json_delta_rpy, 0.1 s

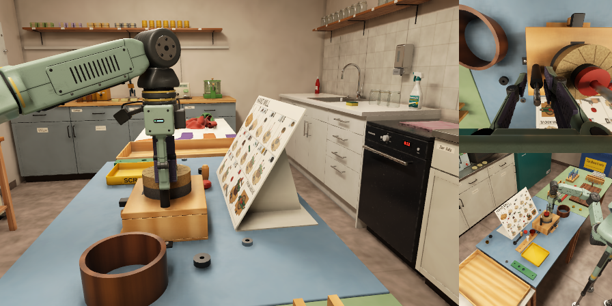R 729 -34 136, 0 1 -100, -16 99 1, 32. Base. Camera 882 -630 337, -4 97 -25, 100 3 -1

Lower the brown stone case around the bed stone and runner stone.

{"arm": {"position": {"x": -5.2, "y": -0.4, "z": 10.1}, "grip": 0.23}}
